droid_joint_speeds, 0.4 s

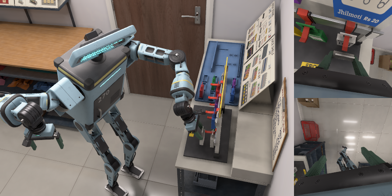R joints 60 128 -20 114 127 -103 62, 220 -508 435, 0 -1 -100, -82 -57 1, 110. L joints 106 17 -106 78 61 -72 90, 633 117 116, 47 18 -86, 34 -94 0, 58. Torso joints 473. Base. Camera 1097 -832 1448, -47 54 -70, 81 58 -10

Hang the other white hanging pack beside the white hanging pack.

[0.01, 0.00, 0.00, 0.00, 0.00, 0.00, 0.00, 0.00, -0.02, -0.04, 0.01, -0.24, 0.05, 0.10, -0.19, 0.50, -0.001, 0.000, 0.000, 0.000]
